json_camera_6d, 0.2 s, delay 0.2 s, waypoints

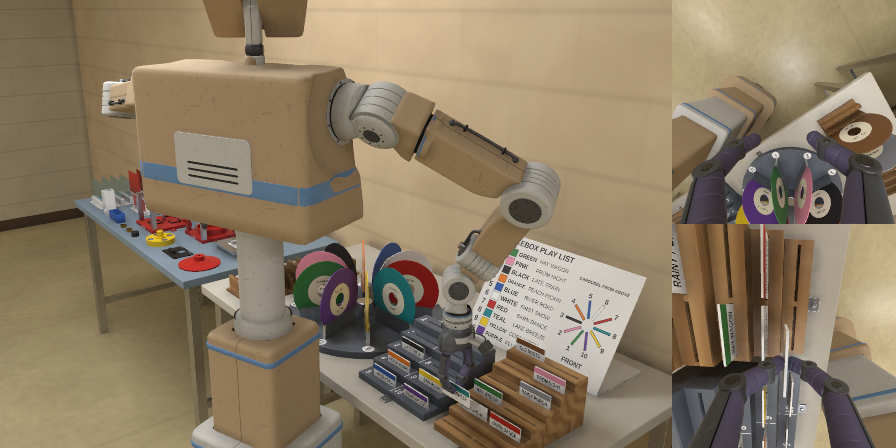R 254 343 1440, 3 94 33, -81 22 -55, 0, tips 0 -6 146, 0 9 146. L -358 -9 1876, 1 97 26, -3 -25 97, 52, tips 0 34 146, 0 -34 146. Base. Camera 880, -1 -95 -31
{"right": {"position": [0.254, 0.343, 1.440], "rotation": [0.591, 0.244, -0.769, -0.806, 0.219, -0.550], "gripper": 0.000, "thumb": [0.000, -0.006, 0.146], "index": [0.000, 0.009, 0.146]}, "left": {"position": [-0.358, -0.009, 1.876], "rotation": [-1.000, 0.016, -0.024, -0.027, -0.255, 0.967], "gripper": 0.052, "thumb": [0.000, 0.034, 0.146], "index": [0.000, -0.034, 0.146]}, "base": [0.000, 0.000, 0.000]}

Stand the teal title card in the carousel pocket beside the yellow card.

{"right": {"position": [0.253, 0.304, 1.528], "rotation": [0.590, 0.243, -0.770, -0.806, 0.228, -0.546], "gripper": 0.000, "thumb": [0.000, 0.003, 0.141], "index": [0.000, -0.003, 0.141]}, "left": {"position": [-0.358, -0.009, 1.877], "rotation": [-1.000, 0.019, -0.024, -0.028, -0.255, 0.967], "gripper": 0.052, "thumb": [0.000, 0.034, 0.145], "index": [0.000, -0.034, 0.146]}, "base": [0.000, 0.000, 0.001]}
